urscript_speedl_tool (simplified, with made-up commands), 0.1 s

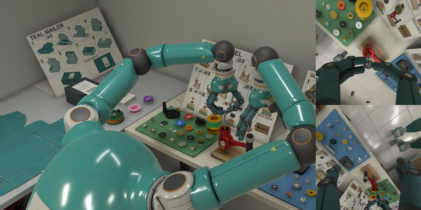R 246 899 1307, 0 100 1, -97 0 -24, 126, tips 0 -75 146, 12 74 147, -12 74 147. L 157 982 1543, 1 100 0, 100 0 2, 13, tips 0 17 130, 12 -12 130, -12 -15 131. Base. Camera 1153, -4 52 85, 100 8 0

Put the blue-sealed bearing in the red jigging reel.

right: speedl(in_tool([0.000, 0.000, 0.000, 0.00, 0.00, 0.00]), a=5)
right: rq_move(0)
right: set_thumb([0.000, 0.000, 0.000])
right: set_index([0.000, 0.000, 0.000])
right: set_middle([0.000, 0.000, 0.000])
left: speedl(in_tool([-0.004, -0.006, 0.107, 0.00, 0.00, 0.00]), a=5)
left: rq_move(255)
left: set_thumb([0.000, 0.000, 0.000])
left: set_index([0.000, 0.000, 0.000])
left: set_middle([0.000, 0.000, 0.000])
set_base([0.000, 0.000, 0.00])
